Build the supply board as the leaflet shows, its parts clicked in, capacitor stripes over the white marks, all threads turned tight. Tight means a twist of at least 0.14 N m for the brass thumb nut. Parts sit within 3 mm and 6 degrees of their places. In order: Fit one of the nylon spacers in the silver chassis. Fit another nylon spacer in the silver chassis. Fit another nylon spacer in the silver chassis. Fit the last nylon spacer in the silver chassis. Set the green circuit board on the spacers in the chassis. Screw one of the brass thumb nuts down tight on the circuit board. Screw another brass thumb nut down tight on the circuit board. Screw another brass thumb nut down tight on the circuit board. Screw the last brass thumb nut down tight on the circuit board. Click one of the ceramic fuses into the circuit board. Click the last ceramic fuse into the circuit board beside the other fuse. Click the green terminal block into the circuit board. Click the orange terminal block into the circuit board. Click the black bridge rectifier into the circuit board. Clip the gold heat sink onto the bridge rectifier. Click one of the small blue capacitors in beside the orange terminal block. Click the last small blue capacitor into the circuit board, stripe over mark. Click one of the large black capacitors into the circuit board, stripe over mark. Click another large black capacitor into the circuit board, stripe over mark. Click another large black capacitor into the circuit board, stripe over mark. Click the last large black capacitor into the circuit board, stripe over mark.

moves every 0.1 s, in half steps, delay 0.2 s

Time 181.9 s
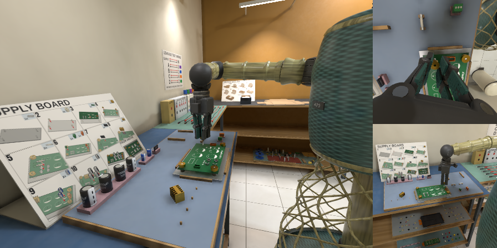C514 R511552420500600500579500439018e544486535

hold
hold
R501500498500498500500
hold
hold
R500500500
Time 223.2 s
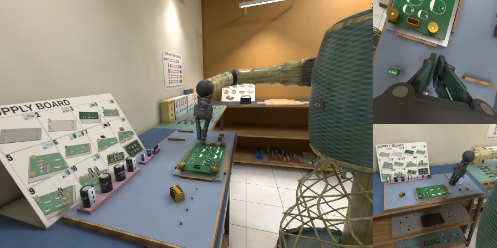C514 R512560441486590459405500531005e578497569

R500450420507500499500
R499460395508500497500e409468426
R498470384508500497500e399474406
R498482377508500497500e399474395
R499488376508500497500e405476388
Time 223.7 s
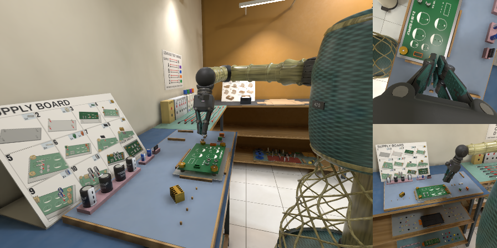C514 R511549418488593465405500531005e558490552

R501498377508500497500e412480381
R499506380507500499500e422482379
R500516392507500499500e435496390
R500518407504500500500e450502405
R500526436503500499500e467510434
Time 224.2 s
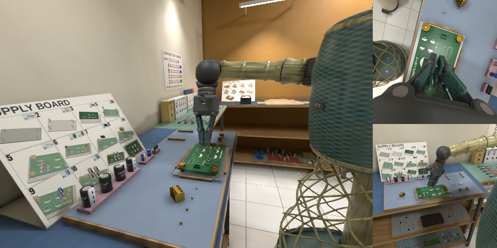C514 R511549386491596473405500531005e535485520

R500528462502500501500e480512457
R501522483
R500510496
R500502500
hold
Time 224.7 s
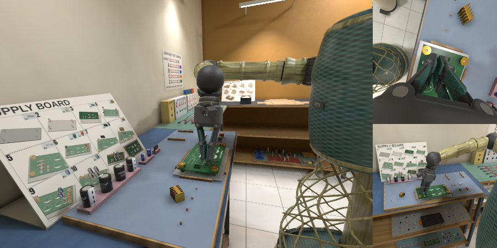C514 R511555375491596475405499531005e530487509

hold
R500500500
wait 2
R500504500501500498500
R501508503
R501510503
R500508500
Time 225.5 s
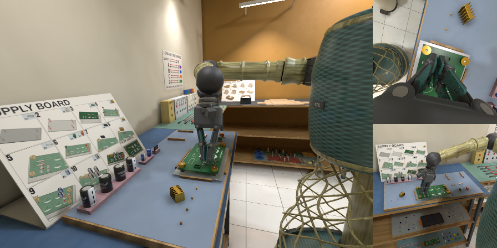C514 R511556376492596475405500531005e530487509

R499506497
R500504496
R500502496
R498500495
R500500496492500503500
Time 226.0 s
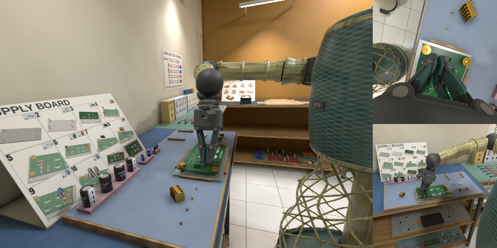C514 R511557376492596475405500531005e530488509

R501502498481500507500e514528540
R501502503477500507500
R501504503480500506500
R502506501488500503500
R502508501
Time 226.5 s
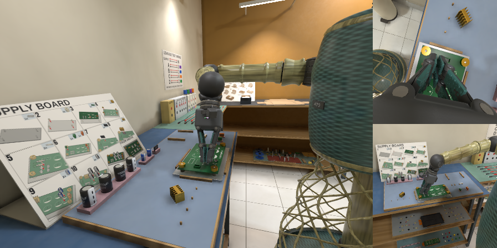C514 R511557376488592463405500532005e532492515

R502510501
R502510501
hold
hold
R502506501
R502502501
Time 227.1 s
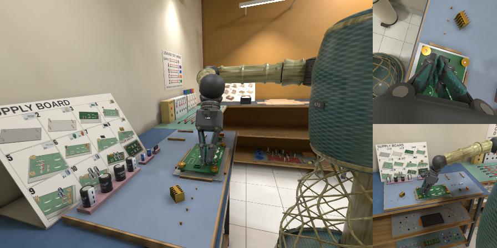C514 R511557376487590459405500531005e534494518

hold
hold
R502502501502500501510
R502502501502500501507
hold
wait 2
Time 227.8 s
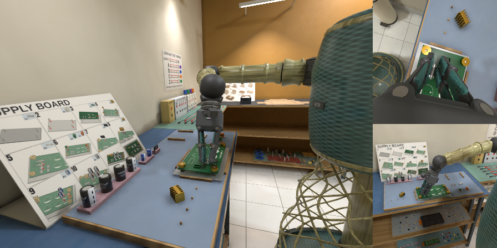C514 R511557376486590460405500531013e534494518

hold
R501482503e503498508
R501466512500500500504e507488512
R503462541e523482544
R504466575e541486568
R507470603e558488592
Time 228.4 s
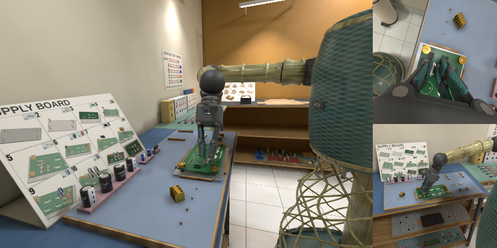C514 R511553378486590460405499531017e534492520

R510480620e574494606
R509486626e584502608
R509496626e589508602
R509500626e597504599
R509504626e602506593
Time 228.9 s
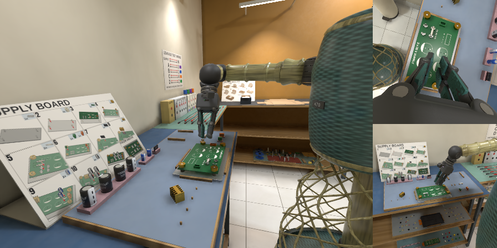C514 R514546412486590459405499532017e557491551

R510508624e604510585
R509512621e604516576
R508518610e593514560
R506524594e582514547
R503528568
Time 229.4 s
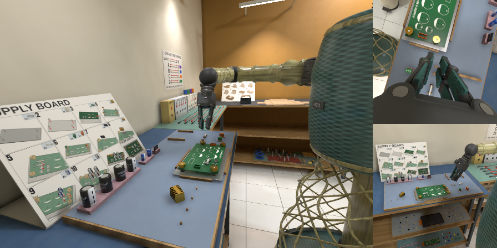C514 R516549446486590459405499531017e585494573

R503528541
R500520518
R500512504
hold
hold
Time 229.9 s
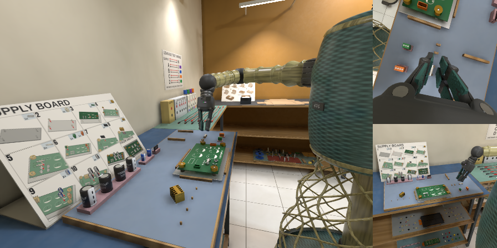C514 R517555456486590459405499531017e594496578

hold
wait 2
R501510498
R501522498
R500526500
R500522500
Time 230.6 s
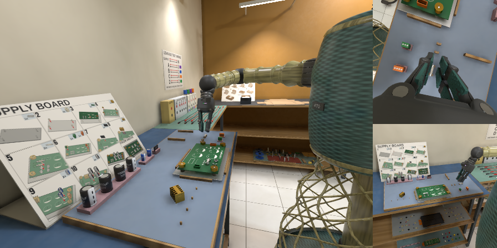C514 R517558456486591460405499531017e594497577

R501514498
R501508498
hold
hold
R500498500500500500483
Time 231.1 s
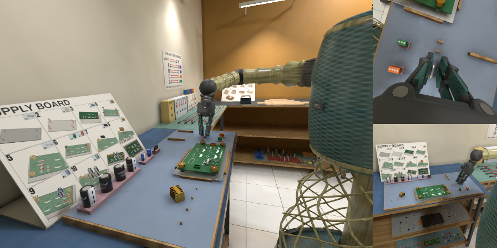C514 R517561456486590460405499531017e594498577

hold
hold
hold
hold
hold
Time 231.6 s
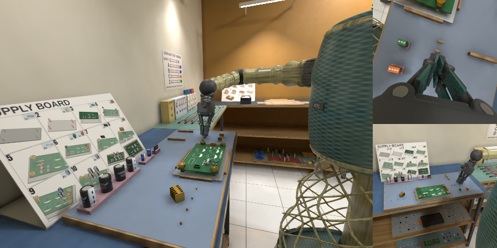C514 R517561456486590460405500531005e594498577

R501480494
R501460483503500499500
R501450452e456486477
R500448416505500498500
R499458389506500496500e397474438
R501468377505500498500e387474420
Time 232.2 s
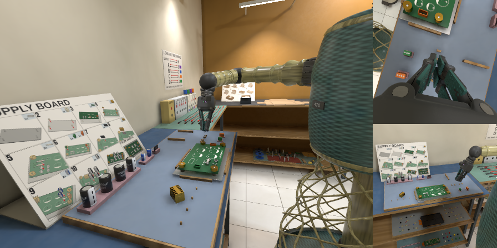C514 R517551446487591462405500532006e584494572

R500476374505500498500e386476408
R500484374507500499500e390472401
R501494372507500499500e393474390
R501498372505500498500e402484385
R500504374505500498500e410486378
